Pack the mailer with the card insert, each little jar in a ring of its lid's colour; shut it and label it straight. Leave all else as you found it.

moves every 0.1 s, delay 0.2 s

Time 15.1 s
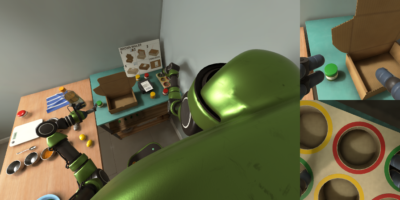C560 R545694427514597519579500439094t500444646i512556647m488555647e545641318 L403647325504550586600500496065t500542645i512459647m488459647e440651220

R476473471500477500500t500512501
R473480466499476500500i500489501m500491501
R471485462499476500500
R469490458499477501500
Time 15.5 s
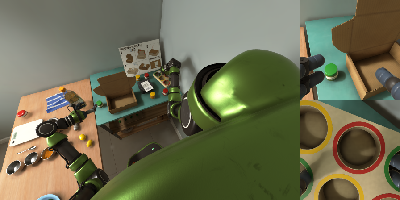C560 R538682419509597523592500461094t500444646i512556647m488555647e545643314 L403647325504550586600500496065t500542645i512459647m488459647e440651220

R466494455500477501500
R463497452500477500500
R460499450500476500500
R457500450499477500500
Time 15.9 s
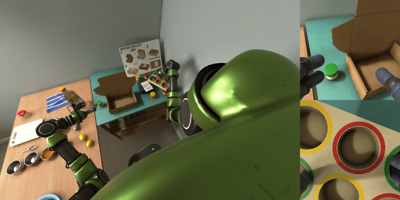C560 R526677403501597525600501492094t500444646i512556647m488555647e542647303 L403647325504550586600500496065t500542645i512459647m488459647e440651221

R455501451499477500500
R451501454499478500500
R449500457499479501500
R445499462499481501500
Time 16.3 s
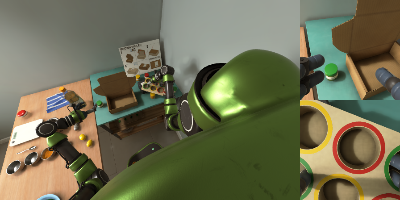C560 R513677388496597524599500517094t500444646i512556647m488555647e540650296 L403647325504550586600500496065t500542645i512459647m488459647e440651221

R443499466499482501500
R440499471500482500500
R439499475500483500500
R437499479500484501500
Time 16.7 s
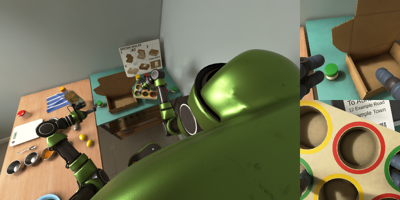C560 R493677374490597522592500540094t500444646i512556647m488555647e537651290 L403647325504550586600500496065t500542645i512459647m488459647e440651221

R437500481500485501500
R436501483500485501500
R437503485500485501500
R440504486499486501500
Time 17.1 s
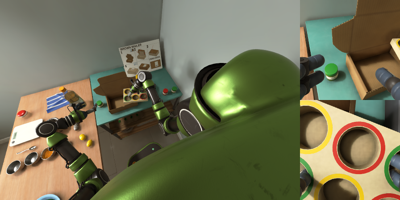C560 R471677366486597520581500558094t500444646i512556647m488555647e532650293 L403647325504550586600500496065t500542645i512459647m488459647e440651221

R446505488499488501500
R458504491500491501500
R472503493500494501500
R485501496500496501500
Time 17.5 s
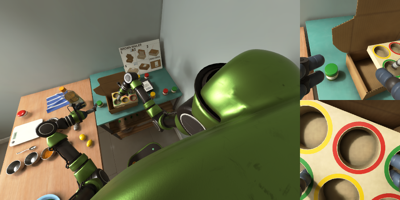C560 R449679361483597517570500571094t500444646i512556647m488555647e522647298 L403647325504550586600500496065t500542645i512459647m488459647e441651221

hold
hold
hold
hold
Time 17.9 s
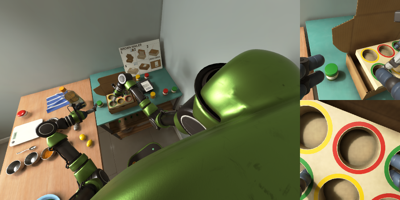C560 R441680360481597515566501575094t500444646i512556647m488555647e519645300 L404647325504550586600500496065t500542645i512459647m488459647e441651221

hold
hold
R502499500
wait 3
R498501505
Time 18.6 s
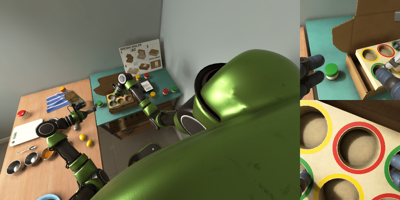C560 R441680360481597515566501575094t500444646i512556647m488555647e519645300 L403647325504550586600500496065t500542645i512459647m488459647e441651221

R496504511
R495510514500501500500
R496516512
R498522508
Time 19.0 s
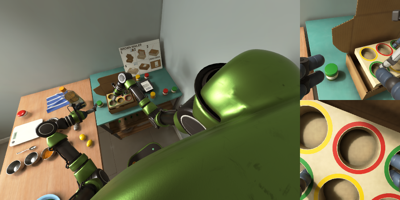C560 R440682363481597515566501575094t500444646i512556647m488555647e517644303 L403647325504550586600500496065t500542645i512459647m488459647e441651221

R500525503
R501528500
R501528499
R501528499
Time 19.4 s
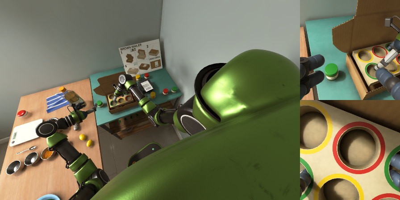C560 R439689365482597515566501575094t500444646i512556647m488555647e517644304 L404647325504550586600500496065t500542645i512459647m488459647e441651221

R501526499
R501521499
R501516499
R501510499
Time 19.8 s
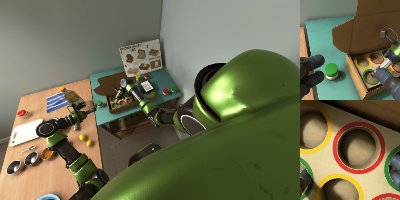C560 R439700365481597515566501575094t500444646i512556647m488555647e517644303 L403647325504550586600500496065t500542645i512459647m488459647e441651221

R501506499
hold
hold
hold
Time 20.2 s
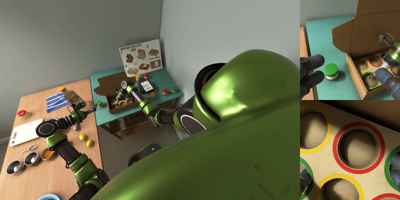C560 R440703365482597516566501575094t500444646i512556647m488555647e517644303 L403647325504550586600500496065t500542645i512459647m488459647e441651221

R500500500t500506501i500494501m500495501
Rt500499500i500500501m500500501
Rt500499500i500501500m500502500
Rt500498500i500502500m500503500
Rt500497500i500504500m500504500
Rt500493500i500507500m500507500
Ri500505500m500508500
Rm500508499
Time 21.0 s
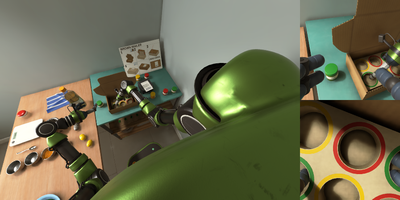C560 R439703365482597516566500575101t500441646i512560647m488559647e517644303 L403647325504550586600500496065t500542645i512459647m488459647e441651221

R501500499t500498500
Rm500502499
Rm500498500
Rm500497500
hold
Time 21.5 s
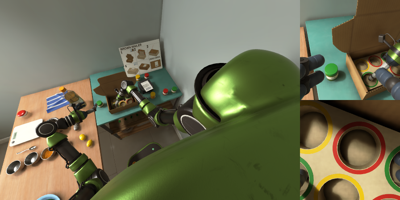C560 R439704365481597516566501575113t500435646i512564647m488566646e517644303 L403647325504550586600500496065t500542645i512459647m488459647e441651221

hold
R501494500
R501484500
R500472500
R500463499
R505458501501500501500t500508500i500493500m500491501
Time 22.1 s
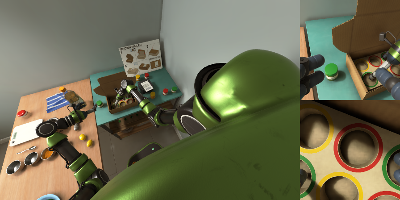C560 R439699365481597516566501575112t500435646i512564647m488564646e517644303 L403647325504550586600500496065t500542645i512459647m488459647e441651221

R513458504503501502500t500511500i500489500m500487501
R527464509505504503500t500511500i500489500m500488500
R543472515507507504500t500511500i500489500m500489500
R554481521507509505500t500511500i500489500m500489500
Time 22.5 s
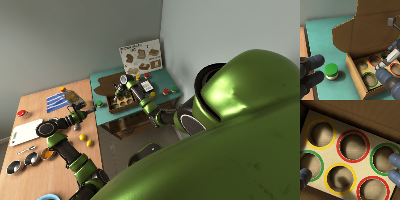C560 R442686366480596518567500574095t500443646i512556647m488555647e518644303 L404647325504550586600500496065t500542645i512459647m488459647e441651221

R559487525508510505500t500506500i500496500m500497500
R559491528507510505500t500503500i500498500m500497500
R558494531507509504500t500502500i500497500m500497500
R556495534507509504500t500504500i500496500m500496500
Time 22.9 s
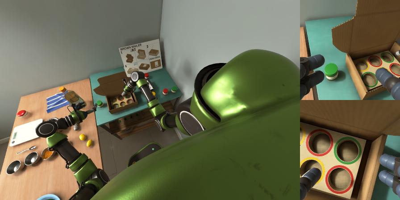C560 R463679376476592530576498565075t500454646i512546647m488545647e529649297 L403647325504550586600500495065t500542645i512459647m488459647e440651221

R555497536506510503500i500496500
R552497540506510503500t500504500i500497500m500497500
R549499543506511503500t500501500m500499500
R540500549506511504500t500505499i500496499m500496499
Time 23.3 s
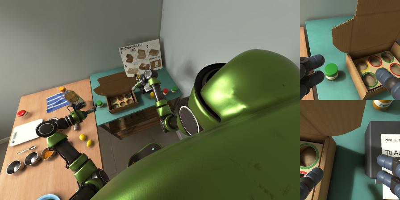C560 R480678387476589539582498557068t500457646i512542647m488542647e534649296 L403647325504550586600500496065t500542645i512459647m488459647e440651221

R529501555506513504500t500500499i500499500m500500499
R511503558505514503500t500499500
R491505558505514502500i500501500m500502500
R473508555504514502500
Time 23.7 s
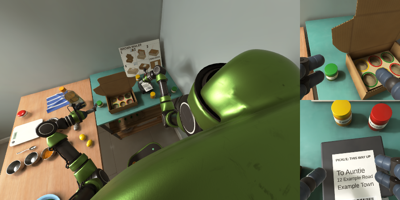C560 R493678406477585548589499545063t500460645i512540647m488540646e537648302 L403647325504550586600500496065t500542645i512459647m488459647e440651221

R461511550504514501500
R457514543503514501500
R457516535503513501500
R463515526502511501500
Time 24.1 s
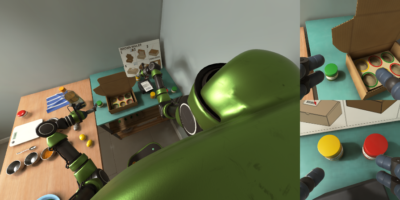C560 R485682426485583554596499529066t500458646i512541647m488541646e532642315 L403647325504550586600500496065t500542645i512459647m488459647e440651220

R472513517502508501500
R482508509502505501500
R491504503
R496500500
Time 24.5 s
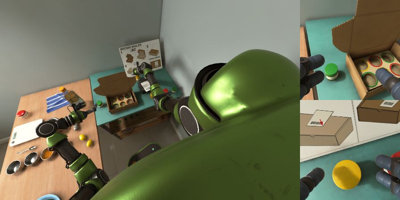C560 R473688436491581558599500515066t500458646i512541647m488541646e524635325 L404647325504550586600500496065t500542645i512459647m488459647e441651220

hold
R499499499500500500500
hold
R500499499
hold
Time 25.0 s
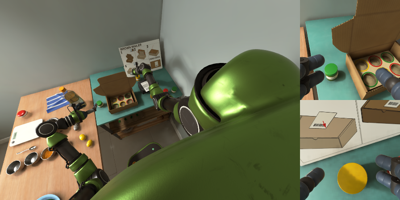C560 R472688436491581558599500515066t500458646i512541647m488541646e523634325 L403647325504550586600500496065t500542645i512459647m488459647e440651220

hold
hold
R500499498
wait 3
R501504497
R502509496
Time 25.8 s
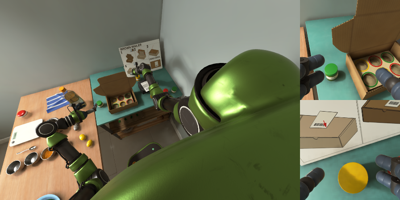C560 R471688436491581558599500515066t500458646i512541647m488541646e523634325 L403647325504550586600500496065t500542645i512459647m488459647e441651220

R503515496
R502516497t500504500i500496500m500496500
R501516497t500512500i500488500m500488500
R501514498t500512500i500488500m500488500
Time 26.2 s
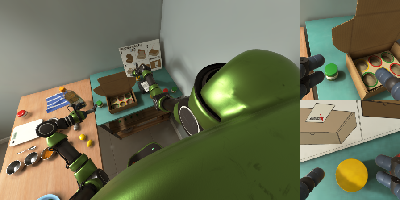C560 R472692435492581558599500515065t500458646i512541647m488541646e524635325 L403647325504550586600500496065t500542645i512459647m488459647e441651220

R501512498t500507500i500493500m500493500
R501509499t500504499i500497500m500497500
Rt500509498i500494499m500494499
R500502499t500513496i500490498m500490498
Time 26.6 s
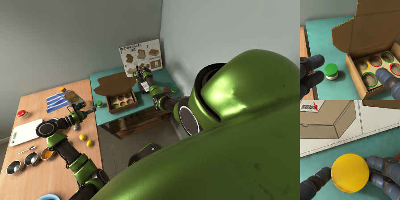C560 R472698435491581558599500515043t500469646i512530647m488530646e523634325 L403647325504550586600500496065t500542645i512459647m488459647e441651220

Rt500512497i500490498
Rt500512497i500489497m500490498
hold
R501498499
R501490499i500489498
R501479498
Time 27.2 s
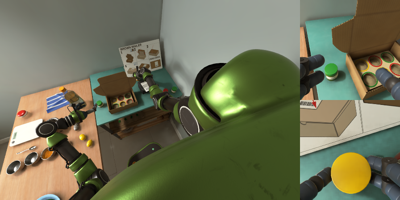C560 R472698435492581558599500515039t500472645i512528646m488528646e523634326 L403647325504550586600500496065t500542645i512459647m488459647e440651221

R505466495500498500500
R511459488500495500500
R521457478500491500500
R529459467500488500500
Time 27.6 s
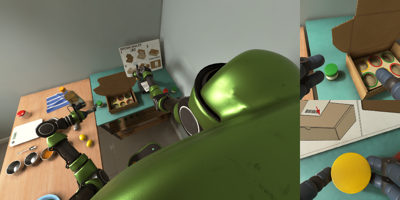C560 R473693434491581558599500515039t500472645i512528647m488528646e524635323 L403647325504550586600500496065t500542645i512459647m488459647e441651220

R533465459500486501500
R532471452500485501500
R526478446500484500500
R516484441500484499500
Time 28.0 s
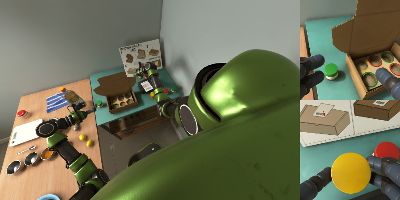C560 R481678425483581557596500528039t500472645i512528647m488528646e531642315 L403647325504550586600500496065t500542645i512459647m488459647e441651220

R500490439500484499500
R485495440500485500500
R470499445499486500500
R460502450499487500500
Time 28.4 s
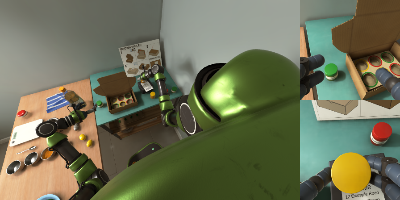C560 R487672405473581553589500546039t500472645i512528647m488528646e536648301 L403647325504550586600500496065t500542645i512459647m488459647e440651221

R452503457499487500500
R448504463500488500500
R445504468500489500500
R443504471500490501500
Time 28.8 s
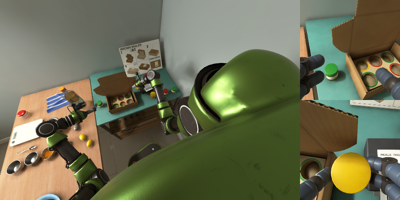C560 R475673387465581547580500560039t500472645i512528647m488528646e536650292 L403647325504550586600500496065t500542645i512459647m488459647e440651221

R441504474500490501500
R441504476500491501500
R440504478500491500500
R440504480500491500500
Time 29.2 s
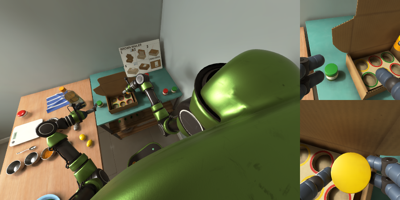C560 R454675376460581543572499569039t500472645i512528647m488528646e531650292 L403647325504550586600500496065t500542645i512459647m488459647e440651221

R444504482500491501500
R450503485500492501500
R462502489500494501500
R474501492
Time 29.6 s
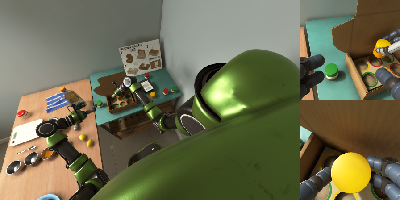C560 R433677369455581538564499577039t500472645i512528647m488528646e523648296 L403647325504550586600500496065t500542645i512459647m488459647e441651221

R486500495
R495499497500499500500
hold
hold
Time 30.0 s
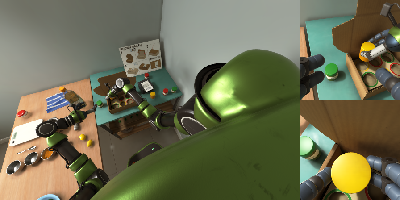C560 R421678366453581535560500580039t500472645i512528647m488528646e518646298 L404647325504550586600500496065t500542645i512459647m488459647e441651221

hold
R501505500
R501512500
R501520500
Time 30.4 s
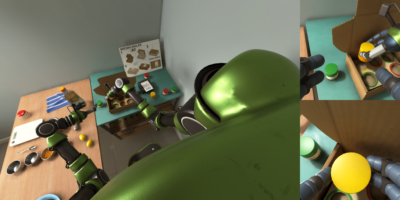C560 R421678366453581535559499581039t500472645i512528647m488528646e517645299 L403647325504550586600500496065t500542645i512459647m488459647e441651221

R501524500
R502525500
R502524499
R501521499
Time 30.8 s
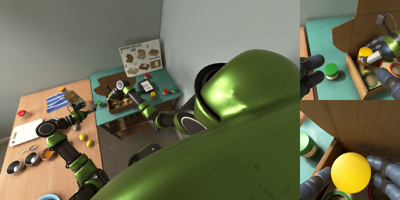C560 R421685366453581535559499581039t500472645i512528647m488528646e518646298 L403647325504550586600500496065t500542645i512459647m488459647e441651221

R501517499
R501514499
R501511499
R501509499
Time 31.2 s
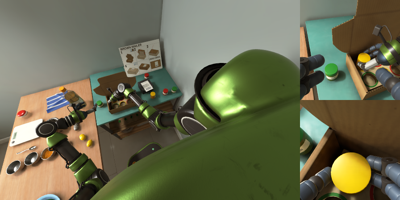C560 R421693366453581535559500581039t500472645i512528647m488528646e518646298 L403647325504550586600500496065t500542645i512459647m488459647e441651221

R501506499
R501503499
hold
hold
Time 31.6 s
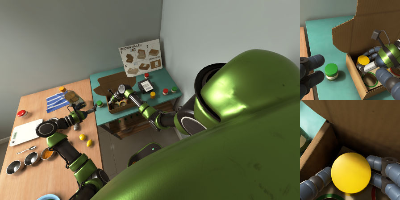C560 R421696366453581535559500581039t500472645i512528647m488528646e518646298 L403647325504550586600500496065t500542645i512459647m488459647e441651221

hold
hold
R501500500
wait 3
R501501500t500506499i500494499m500495499 L498506505498500500500
Rt500501500i500499500m500499500 L495515512495499500500
Rt500499500i500502500m500502500 L490526523491499500500
R500499500t500498500i500503500m500503500 L487535531488498500500
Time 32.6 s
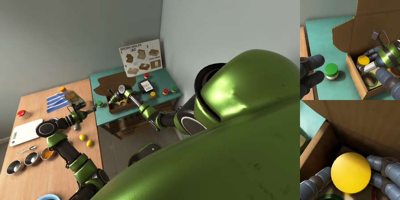C560 R421696366453581535559499581039t500472645i512528647m488528646e518646299 L403648326504551586600500496065t500542645i512459647m488459647e440651221

R500490500t500497500i500504500m500504500 L484541538486498501500
R501478500t500500499i500500499m500501500 L484545540485498501500
R505466500500501500500t500492500i500508500m500508500 L484547540485498501500
R511459501499503500500t500490500i500509500m500509500 L485547539485498501500
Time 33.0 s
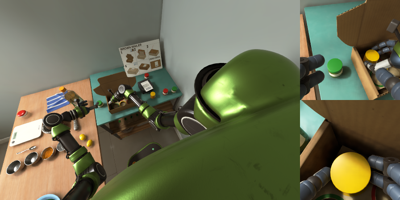C560 R421695366453581535559499581046t500469645i512532647m488532646e518646298 L398662338502563577600499497065t500542645i512459647m488459647e433647233

R523455504499506500500t500491501 L487545534486498501500
R534454508499509499500 L489541529487499501500
R543454510499511499500 L492532520490499501500
R547456511499512499500t500499500 L495522512493499501500
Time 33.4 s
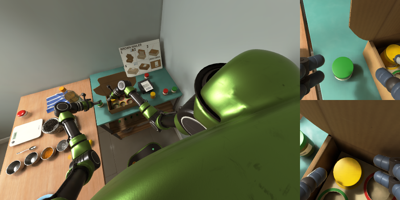C560 R426681367455581537563500578063t500459645i512540647m488540646e521647296 L392679351501576565600499499065t500542645i512459647m488459647e425640247

R549458513499512499500 L498512505
R550460516499512499500
R550461520499512499500
R550464523499512499500
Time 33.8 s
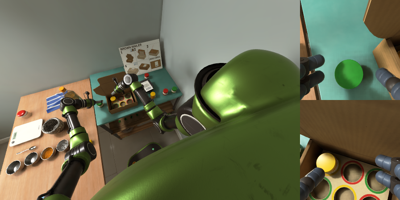C560 R440667371460582541572500569065t500458645i512540647m488540646e526648295 L390687355500581559600500500065t500542645i512459647m488459647e423636251

R549467528499512500500
R547471533498512500500
R545475539498512500500
R543480543498513500500
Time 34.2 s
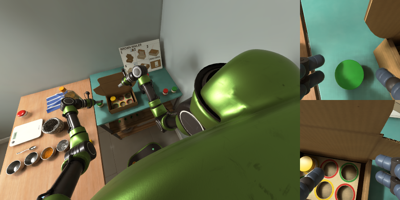C560 R460653381468583546583501556065t500458645i512540647m488540646e529648299 L390687355499581559600500500065t500542645i512459647m488459647e422636252

R540486548498513500500
R537494551498513500500
R534503553498514501500
R531513553497515501500
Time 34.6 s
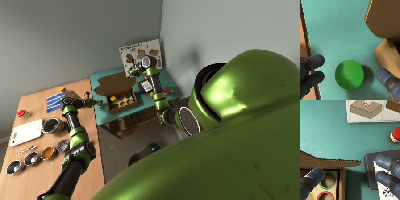C560 R474647394474584547589503545065t500458645i512540647m488540646e530645307 L390687355499581559600500500065t500542645i512459647m488459647e422636252

R528523551497515501500
R524531549496515501500
R520539545495515501500
R517545542495516501500
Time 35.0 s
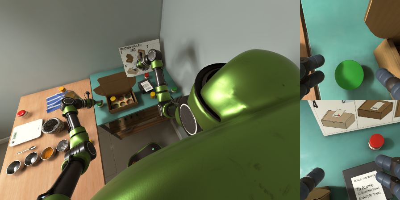C560 R485650414481586547596506528065t500458645i512540647m488540646e532641316 L390687355499581559600500500065t500542645i512459647m488459647e422636251

R513550537495516501500
R511552534495516502500
R508551528495515502500
R506547521495513502500
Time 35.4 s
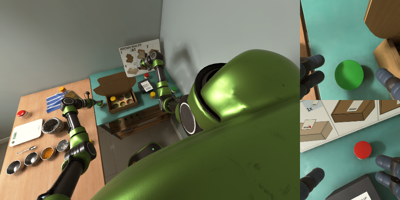C560 R492666430488589544599508509065t500458645i512540647m488540646e532637324 L390687355499581558600500500065t500542645i512459647m488459647e422636251

R503537514496510501500
R501526508497507500500
R500514503499504500500
hold
